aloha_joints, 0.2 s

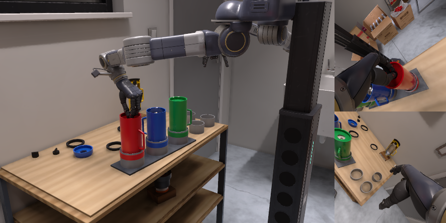R joints 92 77 -74 120 83 -74 3, 393 -310 348, -1 -2 -100, 93 37 -2, 96, tips 15 -12 123, 24 106 124, 6 107 125, -10 40 66, -22 40 59. L joints 41 84 -100 62 102 -114 -159, 443 315 234, -1 1 -100, 100 -3 -1, 0, tips 20 -41 123, 23 -59 126, 6 -52 124, -11 -42 56, -22 -42 51. Torso joints 668. Base. Camera -345 1141 615, 56 -77 -31, -81 -59 -1
[0.720, 1.463, -1.747, 1.076, 1.780, -1.985, -2.776, 0.00, 0.020, -0.041, 0.123, 0.023, -0.059, 0.126, 0.006, -0.052, 0.124, -0.011, -0.042, 0.056, -0.022, -0.042, 0.051, 1.607, 1.338, -1.300, 2.095, 1.452, -1.295, 0.055, 1.00, 0.015, -0.012, 0.123, 0.024, 0.106, 0.124, 0.006, 0.107, 0.125, -0.010, 0.040, 0.066, -0.022, 0.040, 0.059, 0.668, 0.000, 0.000, 0.000]

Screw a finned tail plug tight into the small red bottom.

[0.731, 1.464, -1.737, 1.092, 1.778, -1.978, -2.773, 0.00, 0.020, -0.040, 0.123, 0.023, -0.060, 0.126, 0.006, -0.053, 0.124, -0.010, -0.042, 0.056, -0.021, -0.041, 0.052, 1.608, 1.339, -1.298, 2.096, 1.454, -1.296, 0.053, 1.00, 0.014, -0.012, 0.123, 0.025, 0.106, 0.124, 0.006, 0.107, 0.125, -0.010, 0.040, 0.066, -0.022, 0.040, 0.059, 0.668, 0.000, 0.000, 0.000]
